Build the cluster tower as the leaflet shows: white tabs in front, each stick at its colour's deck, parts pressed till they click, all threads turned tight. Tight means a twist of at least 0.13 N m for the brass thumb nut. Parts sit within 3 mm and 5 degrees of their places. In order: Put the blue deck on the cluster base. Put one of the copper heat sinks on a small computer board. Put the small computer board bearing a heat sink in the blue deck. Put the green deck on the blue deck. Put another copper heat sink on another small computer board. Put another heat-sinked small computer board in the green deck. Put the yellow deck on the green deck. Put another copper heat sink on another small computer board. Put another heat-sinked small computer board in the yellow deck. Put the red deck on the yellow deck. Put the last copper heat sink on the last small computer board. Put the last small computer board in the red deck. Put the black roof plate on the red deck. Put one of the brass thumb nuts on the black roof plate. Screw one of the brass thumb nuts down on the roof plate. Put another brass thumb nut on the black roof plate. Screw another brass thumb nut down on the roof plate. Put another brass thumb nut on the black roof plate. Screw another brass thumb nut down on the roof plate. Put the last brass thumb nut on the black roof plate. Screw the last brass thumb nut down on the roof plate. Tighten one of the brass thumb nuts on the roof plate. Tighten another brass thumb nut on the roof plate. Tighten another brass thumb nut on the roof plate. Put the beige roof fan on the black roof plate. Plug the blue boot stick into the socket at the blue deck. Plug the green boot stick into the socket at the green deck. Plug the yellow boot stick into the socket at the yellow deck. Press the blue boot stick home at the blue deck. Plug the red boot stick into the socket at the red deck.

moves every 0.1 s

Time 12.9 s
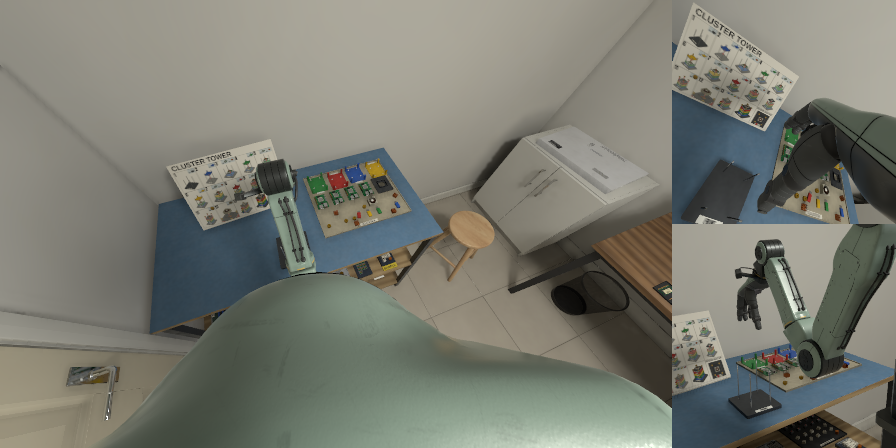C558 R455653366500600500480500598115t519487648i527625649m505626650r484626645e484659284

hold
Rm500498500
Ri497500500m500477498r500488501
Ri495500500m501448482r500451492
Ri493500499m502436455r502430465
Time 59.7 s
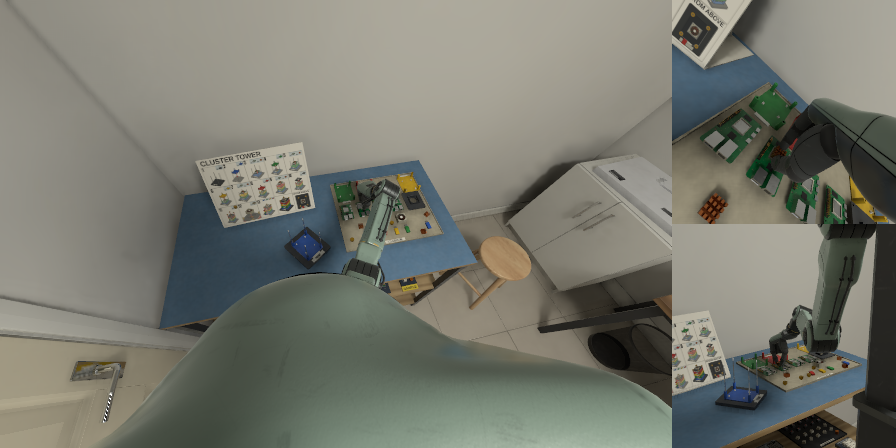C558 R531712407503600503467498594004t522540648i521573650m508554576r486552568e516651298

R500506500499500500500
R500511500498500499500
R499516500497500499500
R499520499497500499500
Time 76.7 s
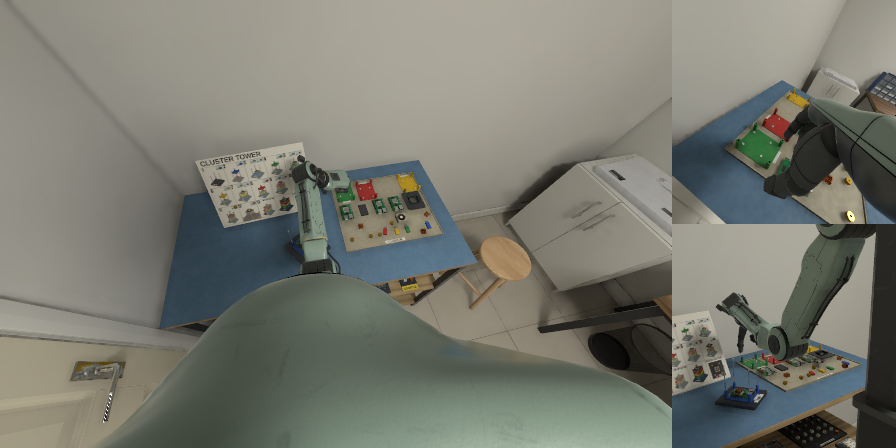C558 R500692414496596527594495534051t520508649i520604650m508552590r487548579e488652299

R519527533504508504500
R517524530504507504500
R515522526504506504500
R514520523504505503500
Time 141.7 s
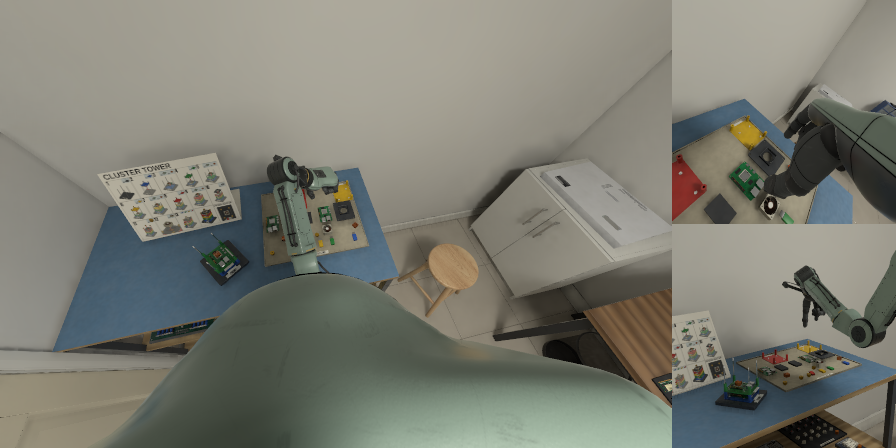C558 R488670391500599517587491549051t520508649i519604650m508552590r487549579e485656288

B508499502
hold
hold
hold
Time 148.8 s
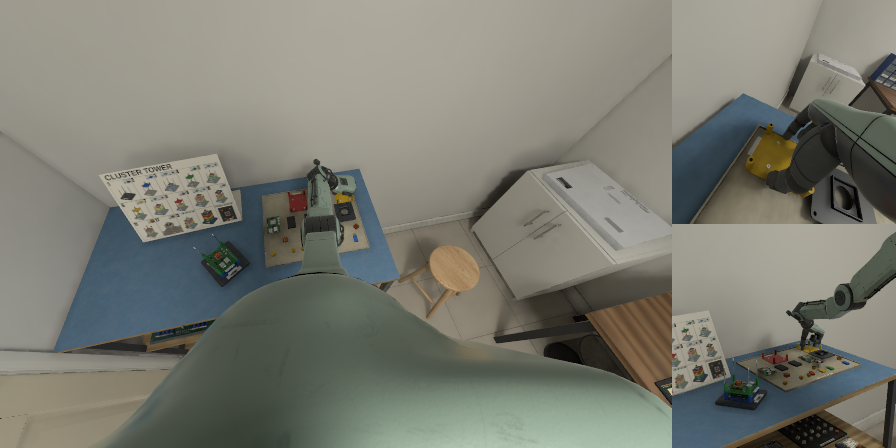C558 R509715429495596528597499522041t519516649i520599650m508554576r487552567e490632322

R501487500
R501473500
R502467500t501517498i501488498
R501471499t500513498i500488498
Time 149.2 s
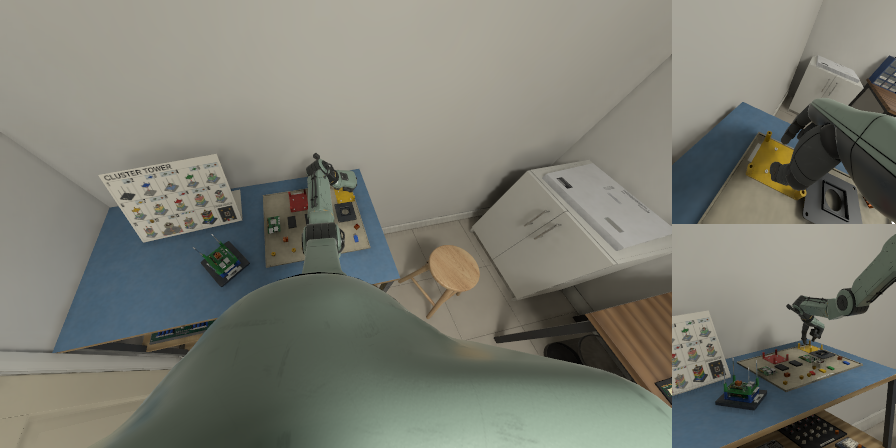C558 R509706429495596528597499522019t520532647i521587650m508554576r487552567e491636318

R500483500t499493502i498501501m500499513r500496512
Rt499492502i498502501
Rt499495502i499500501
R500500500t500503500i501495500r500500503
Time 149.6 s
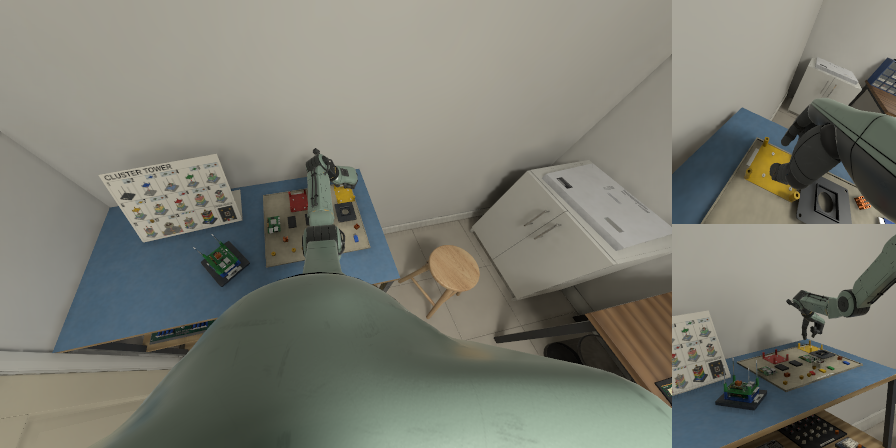C558 R509701429494596527597499522020t519529648i520584650m508552588r487548579e491637317

Rt500505500
Rt500505500i500495500
Ri500495500
Rt500503500i500495500
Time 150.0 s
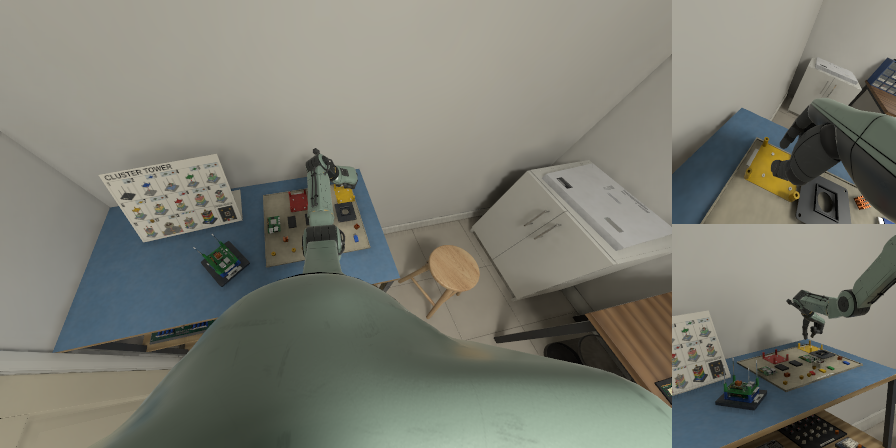C558 R509701429494596527597499522011t520535648i520578650m508553589r487548580e491637317

Rt500503500i501495500
Rt500503500i501495500
Rt500504500i501495500
Rt500504500i500495500
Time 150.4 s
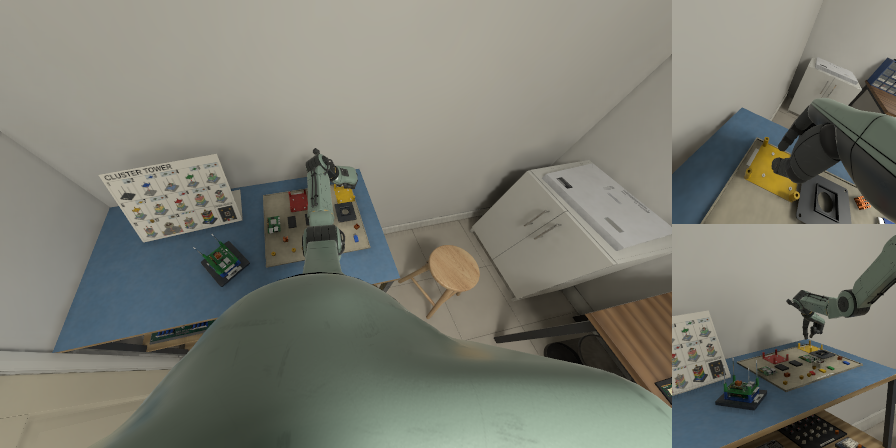C558 R509701429494596527597499522005t520539649i522572650m508553589r487548580e491637317

Rt500504500i500495500
Rt500504500i501495500
Rt500504500i501495500
Rt500504500i501495500
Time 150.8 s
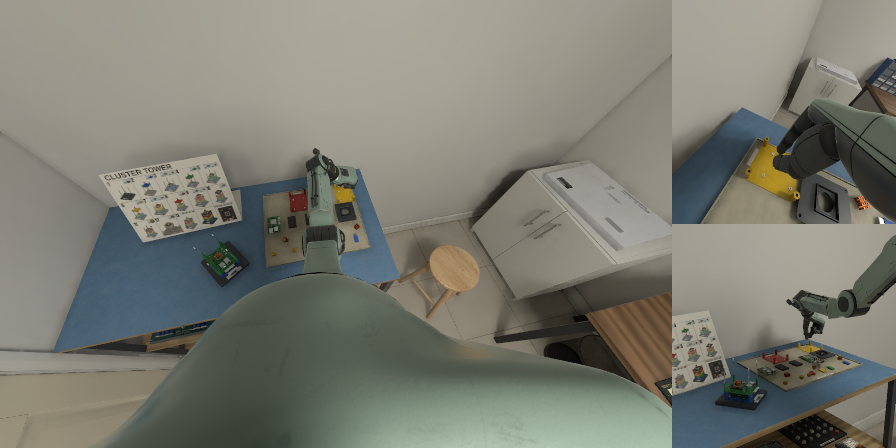C558 R509701429494596527597499522000t520543649i522566650m508553589r487548580e491637317

R500501500t499499500i499503500
R501506499500501500500t500494500i499509499
R503510499500502501500t499491500i498513499
R502507499500502501500t500489500i498513500
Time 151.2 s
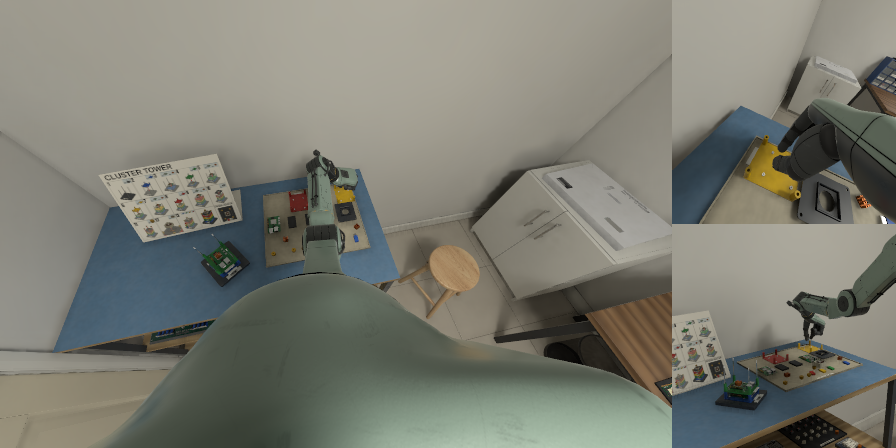C558 R509704429494596527598500521004t519540649i521572650m508553589r487548580e491637318

R501502500t500489500i498512500
Rt501489500i499511500
Rt500489500i499511500
Rt500489500i500511500
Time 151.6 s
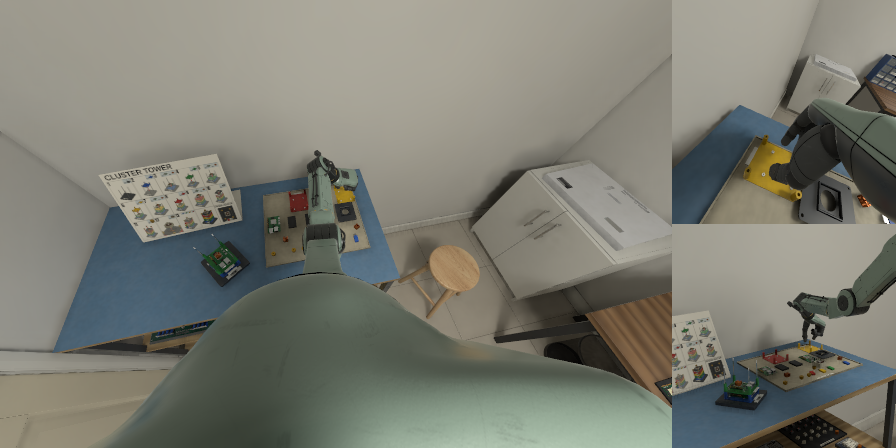C558 R510704429494596527598500520025t520526649i520587650m508553589r487548580e491636318

Rt500488500i500511500
Rt500488500i500510500
Rt500489500i500510500
hold
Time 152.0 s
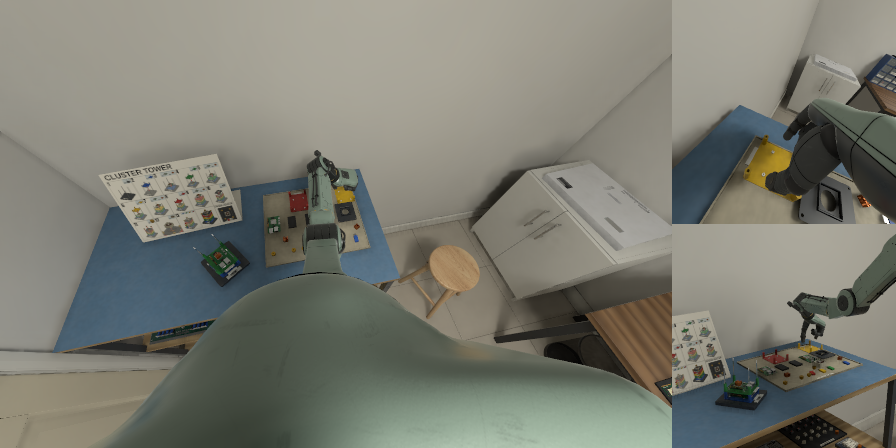C558 R510704429494596527598500520046t519512649i520601650m508553589r487548580e491636318

hold
hold
hold
R500502500
R500510500
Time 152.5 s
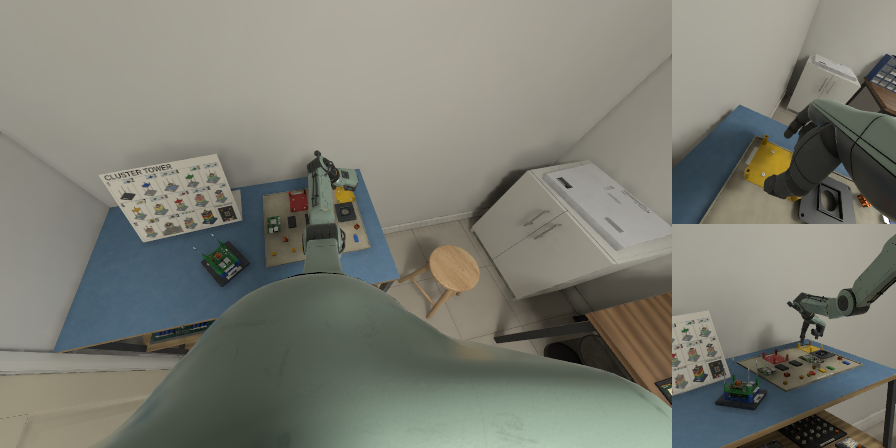C558 R510705429494596527598500520051t520508649i520604650m508553589r487548580e491636318

R500518499499500500500
R500519499
R500515500
R500513501
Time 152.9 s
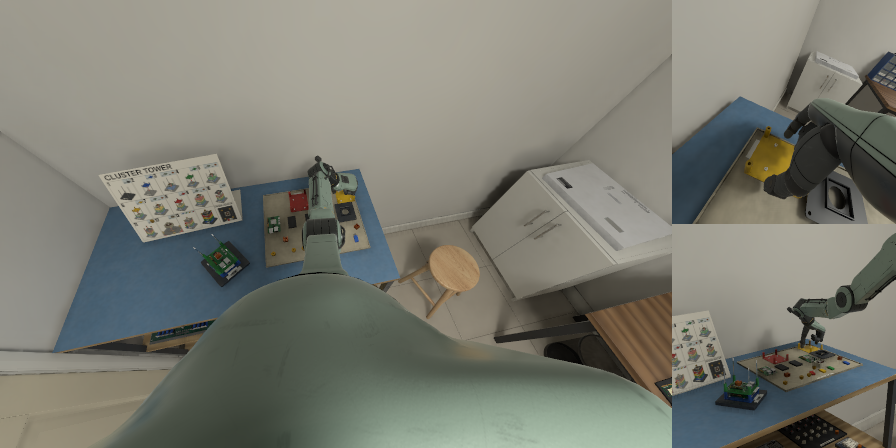C558 R510712428494596526598500520051t520508649i520604650m508553589r487548580e491633321

R500512500
R499507499
hold
R500502499
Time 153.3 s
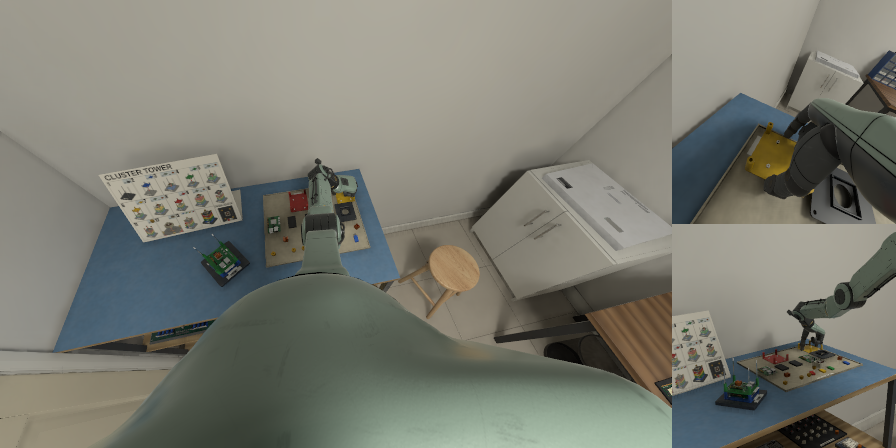C558 R509715429494596527598500520051t520508649i520605650m508553589r487548580e490631323

R500502500500500500500t500503500i500497500
Rt500506500i500494500
Rt500506500
Rt500505500i500494500
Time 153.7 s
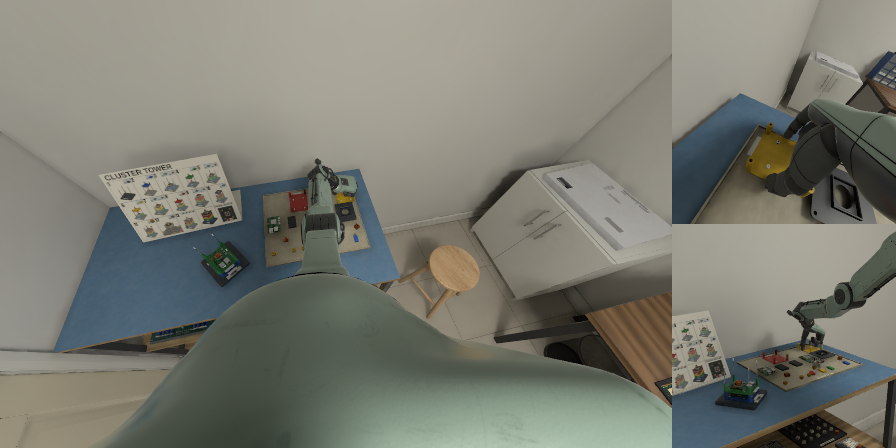C558 R510715429495596527598500520046t519513649i519603650m508553589r487548580e490631323

Rt500504500i500494500
Rt500504500
Rt500504500i500494500
Rt500499500i500494500
hold
Rt500501500i500498501
Rt500505499i500494500m500500499r500500499
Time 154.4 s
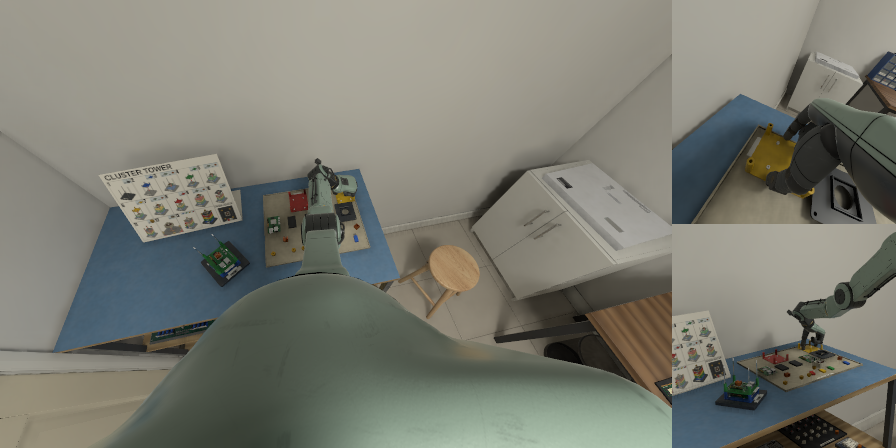C558 R510715429495596527598499520041t519516649i519599650m508553589r487548580e490631323

Rt501511499i501489500m500500496r500500497
Rt501516498i502483498r500500496
Ri502483499m500500496r500500496
Rm500500496r500500497
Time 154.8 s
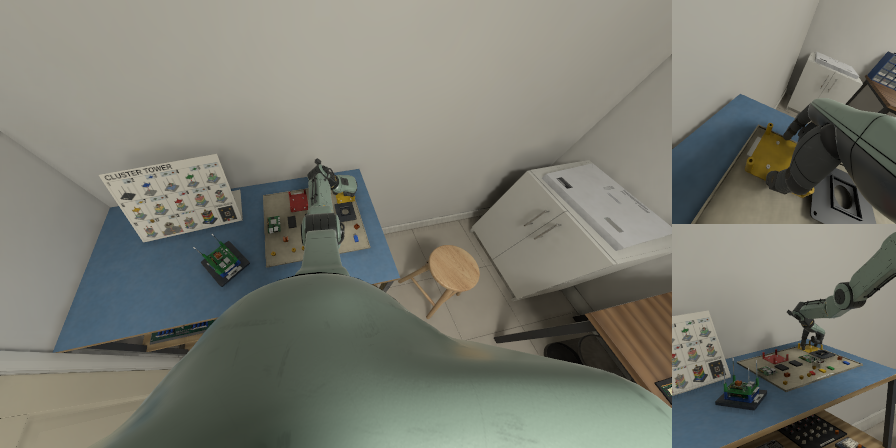C558 R510715429495596527598499520041t520516649i520599650m508553584r487548575e490631323

Rm500500496r500500497
Rm500500496r500500497
Rm500500496r500501497
Rm500500496r500501497
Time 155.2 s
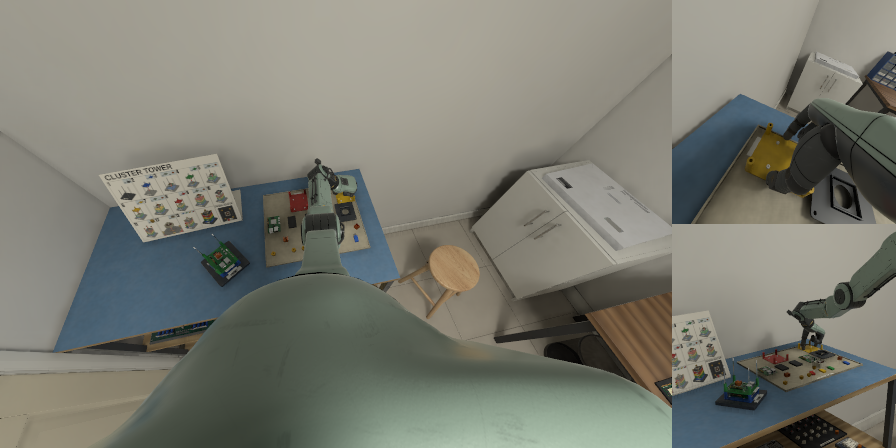C558 R510715429495596527598499520041t520516649i520599650m508553579r487549571e490631323

Rm500500497r500501497
Rm500501498r500501497
Rr500501498
Rm500501499r500502499
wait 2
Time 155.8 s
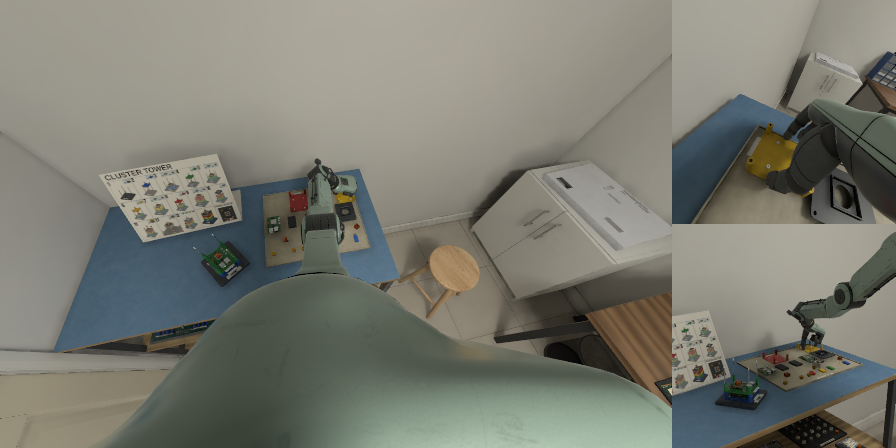C558 R510715429495596527598499520042t520516649i520599650m508554576r487552568e490631323

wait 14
R500503499
hold
hold
hold
hold
hold
hold
hold
hold
hold
hold
hold
hold
hold
R500494499
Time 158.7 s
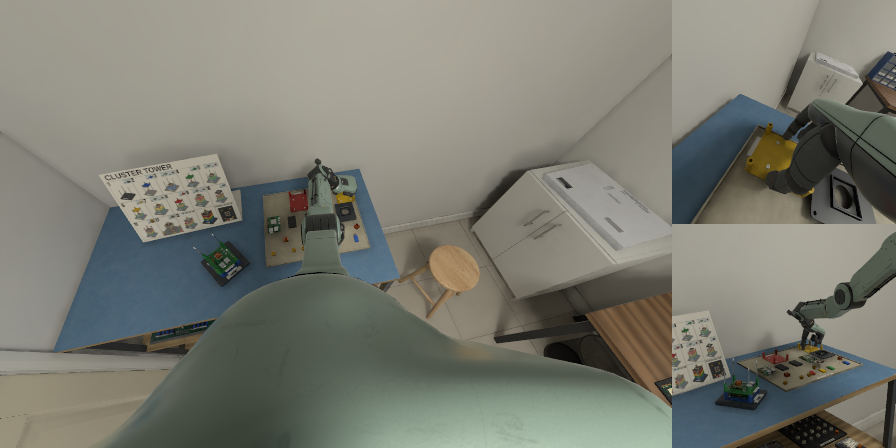C558 R510715429495596527598499520042t520516649i520599650m508554576r487552568e490631323

R500485499
R500475501
R500474499t500513498i500489498
R500477500t500510499i500490498
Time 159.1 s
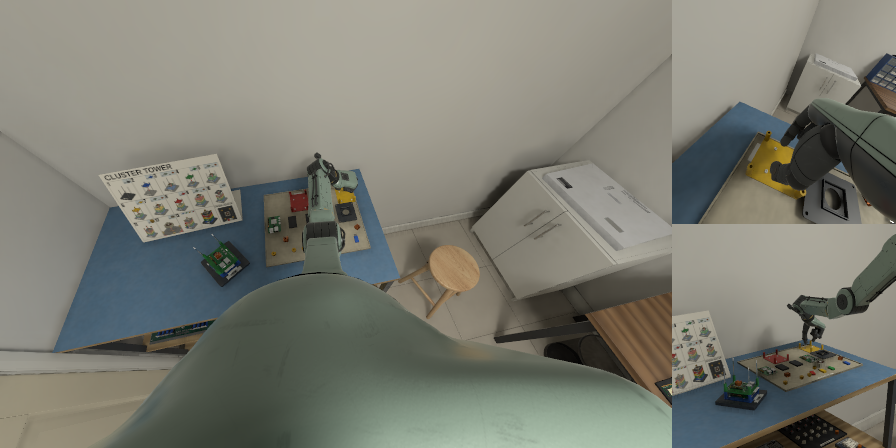C558 R510706429495596527598500520016t520533647i521581649m508554576r487552568e491636319

R500483500t499493502i498503501m500498514r500497512
R500490501t499492502i499504502
Rt499497502i499502502
Ri500497501
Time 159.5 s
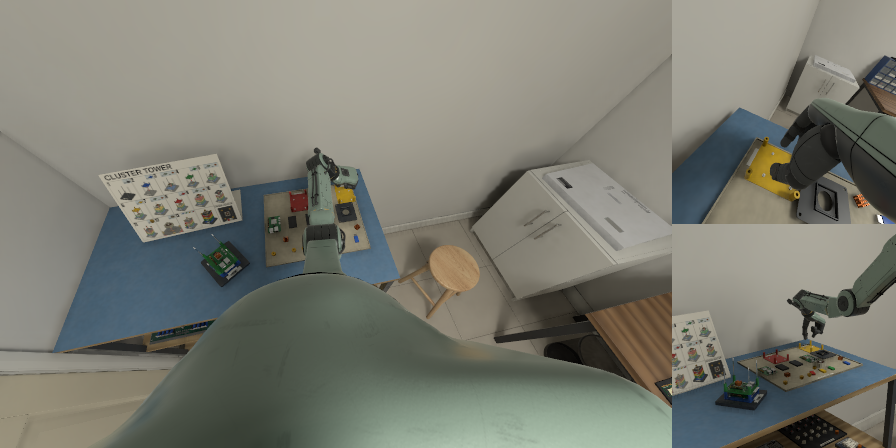C558 R510701428494596527598500520018t519530648i520581650m508552589r487549579e491637318

Rt500505500i500496500
Rt501506500i501494500
R500499500t500505500i501494500
R500495500i501495500e500495500
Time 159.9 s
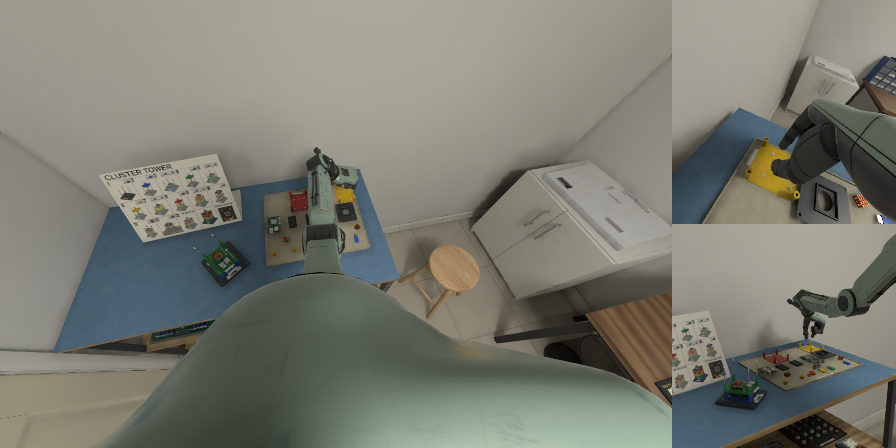C558 R510701429494596527598500520008t520537649i521575650m508552590r487549580e491637318

R500487500t500504500i501494500e500486501
R500479500t500504500i500495500e500480501
R500475500t500504500i500495500e500479500
R500475499t500504500i501494500e500480500
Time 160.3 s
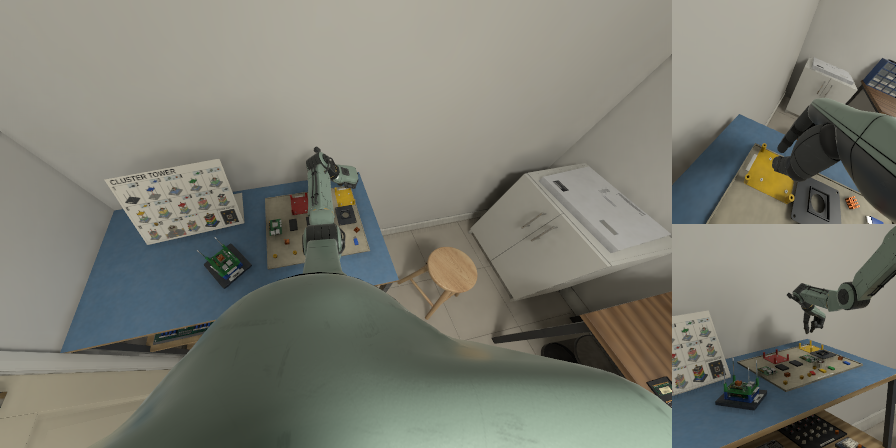C558 R510700429494596527598500520001t520541649i521569650m508552590r487549580e491635318

R500478499t500504500i501494500e500480500
R500480500t500504500i501495500e500479500
R500484501t500504500e500478501
R500492500t500504500e500485501
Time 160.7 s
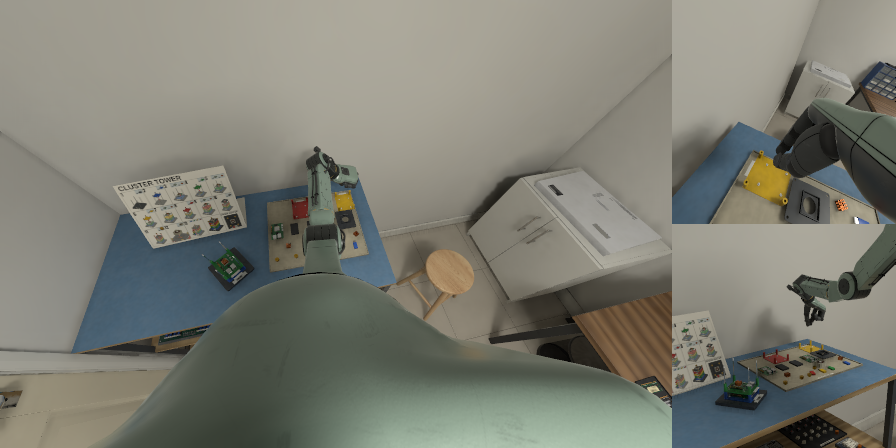C558 R510700429494596527598500520000t520546649i523563651m508552590r487549580e491637318

Rt500505500
Rt500504499i500495499m500500499r500500499
Ri500496499m500500497r500500497
Rt500504499
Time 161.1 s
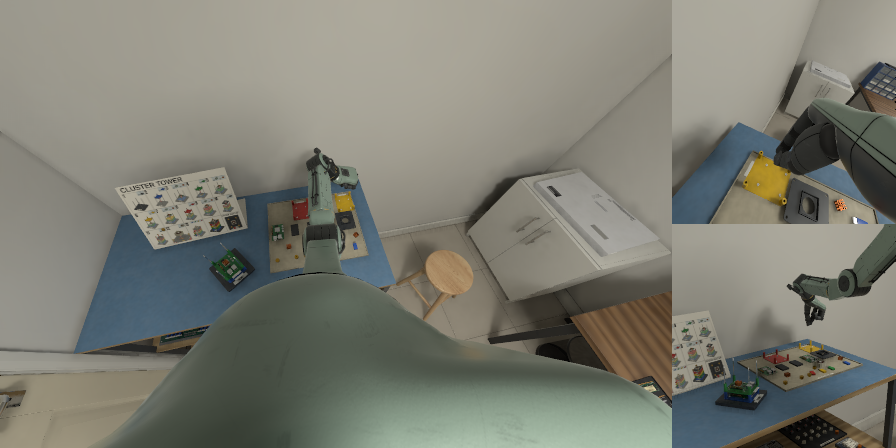C558 R510701428494596527598500520000t520547649i522562650m508552588r487549578e491637318

Rt500504499i501496499m500500497r500500497
R493498495500494500500m500500497r500501497
R485496489500486500500m500500497
R481496484500482500500t500503499i500497499r500500499
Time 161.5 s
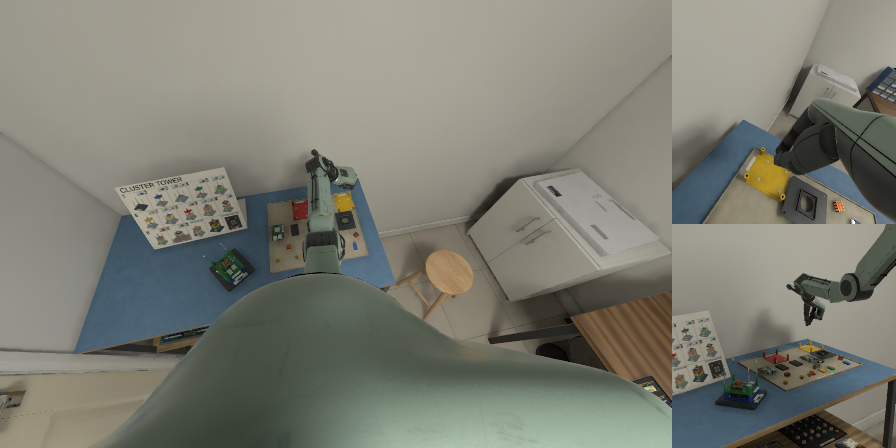C558 R506700426492596526595500530000t519547649i523562650m508552584r487550575e491642312

R480495483500481500500i500496499m499500500r500500501
R479495483500481500500t500503499i500497499m500500501
R479495484500481500500t500503499i500498500m500500502r500500501
R479496485500481500500t501504498i501496499m500500501
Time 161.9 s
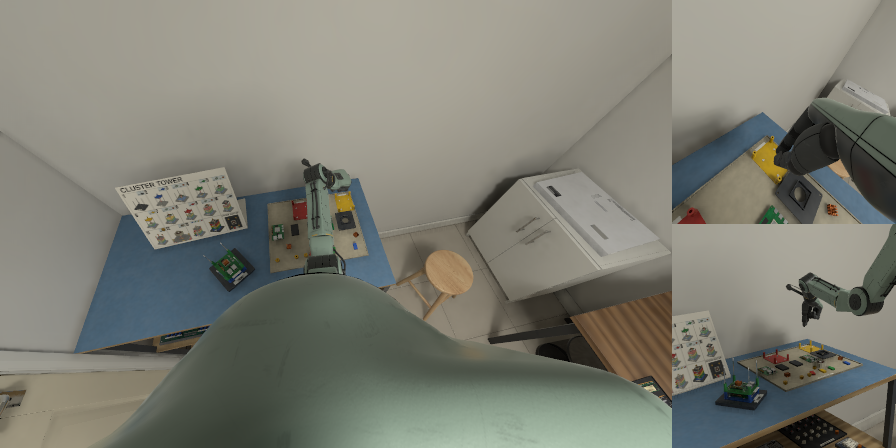C558 R497698419485596523583499556000t519547649i522563651m508552585r487549575e491651300

R479496485500481501500m500500499r500500499
R479495484500481501500i501497499
R480495484500481501500t500504499m500500498r500500498
R480495485500481501500t500504499
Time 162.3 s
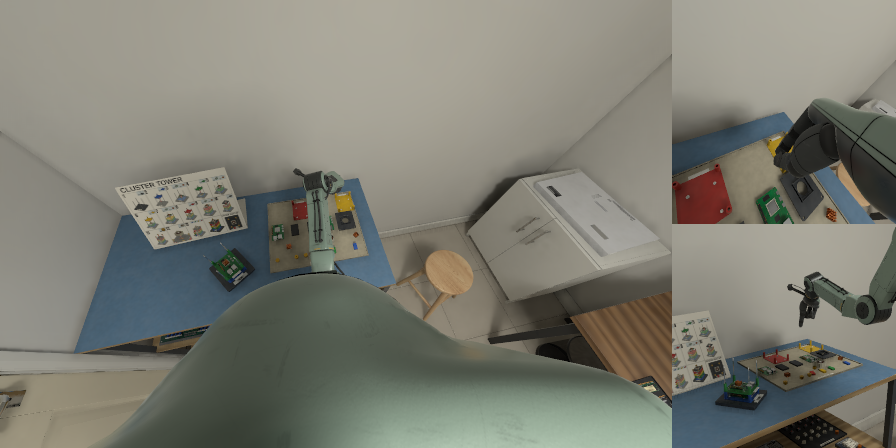C558 R488696412479596518563500577000t519546649i523561650m508552584r487549574e492656291

R479495485500481501500t500503499i500499500
R479496485500481500500t500503499i500501500m500500501r500500501
R479496485500480500500t500504499i500499500r500500502
R479495485499481501500t500504499r500500501
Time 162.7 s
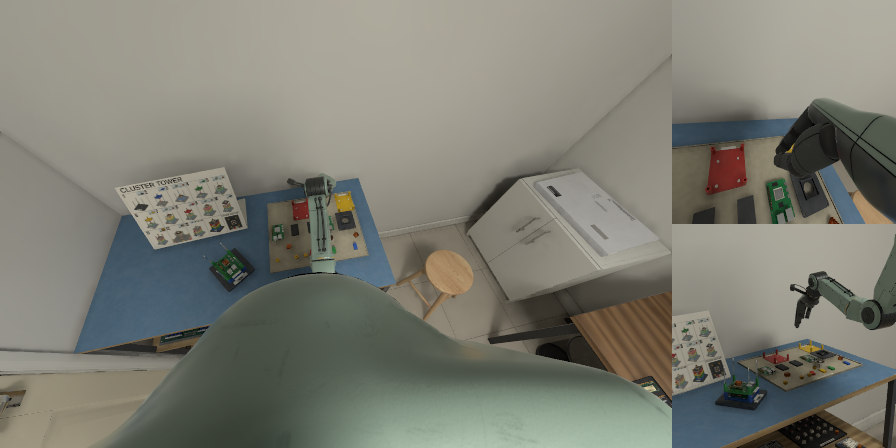C558 R479694406476596512542499591000t519546648i523562650m508552584r487549574e493659285

R480495484499481501500m500500499r500500499
R479495484500481501500
R479495485500481501500
R479495485499481501500
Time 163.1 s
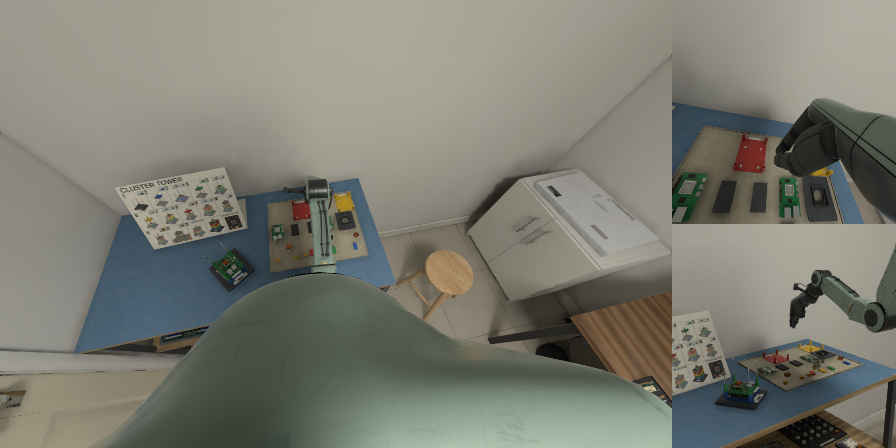C558 R470692398473596505514499599000t519547648i523563651m508552583r487549574e494661282

R479496485499481501500m500500499
R479496485499481501500
R479496485499481501500
R478495485499481501500r500500499
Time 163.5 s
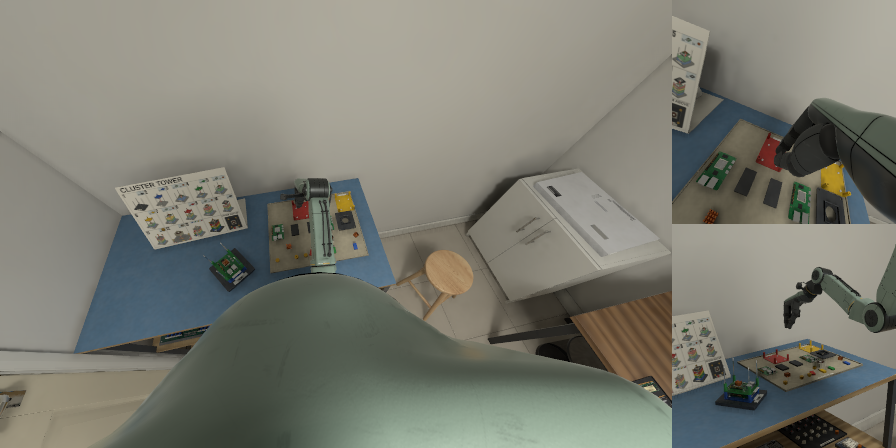C558 R459689390473596496481499598000t519547648i523563651m508552582r487549574e493661282

R478495485499481500500
R478495485499481500500
R478495485499481501500
R478495485499481501500
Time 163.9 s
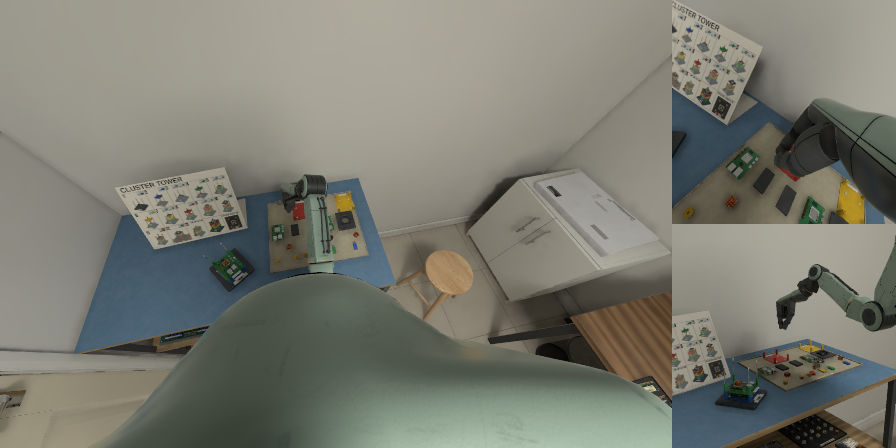C558 R450687383476596488454500589000t519547648i523563651m508552582r487549573e492660284

R479495485500481500500
R478496485500481500500
R478496485499481501500
R478496485499481501500
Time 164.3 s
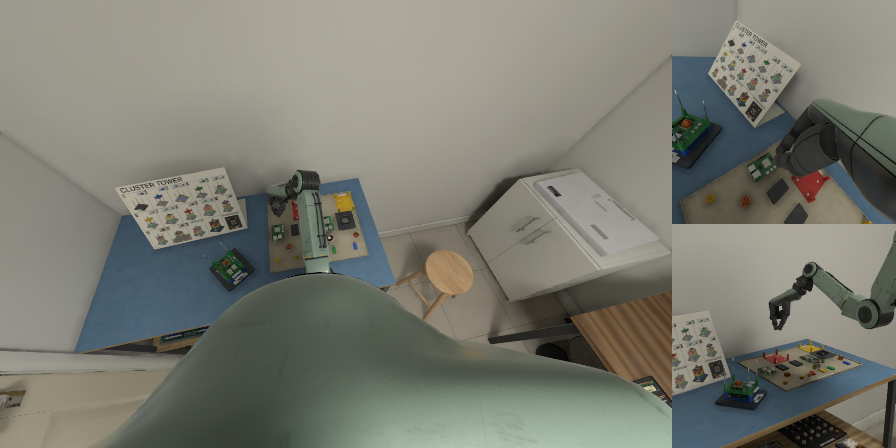C558 R441685377480596483433499574000t519547648i523563651m508552582r487549573e490658288

R478497485499481500500
R478498485499481500500
R478499485499481500500
R478499485500481500500
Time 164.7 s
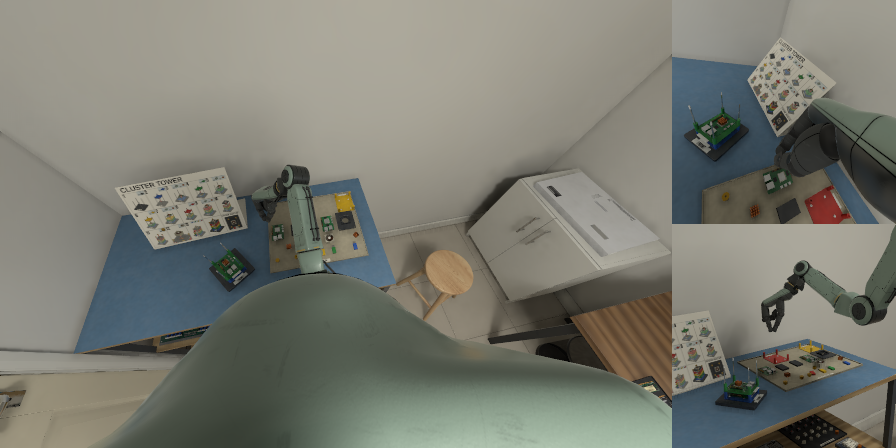C558 R431684369487596476412500548000t519547648i523563651m508552582r487549573e486655292

R478499484500481501500
R478500484499481501500
R477500484499481500500
R478502484500481500500
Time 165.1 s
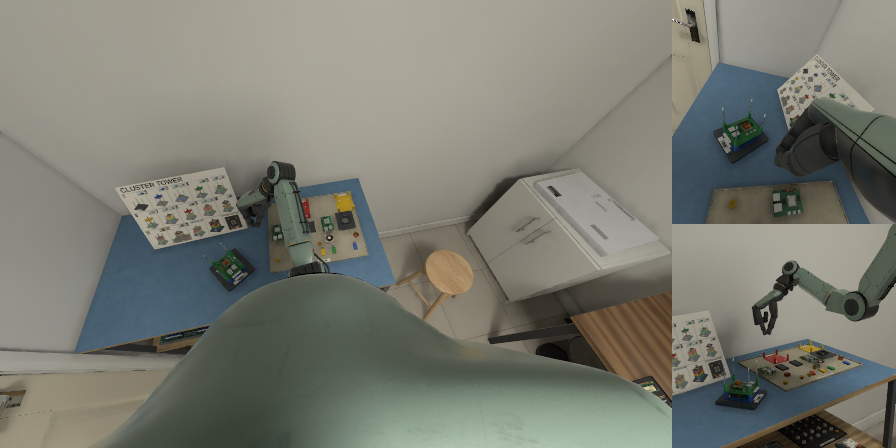C558 R421684362494596473402500520000t519547648i523563651m508552582r487549573e481652297

R478502484500481500500
R478503484500482500500
R478503485499482500500
R478504484499481500500
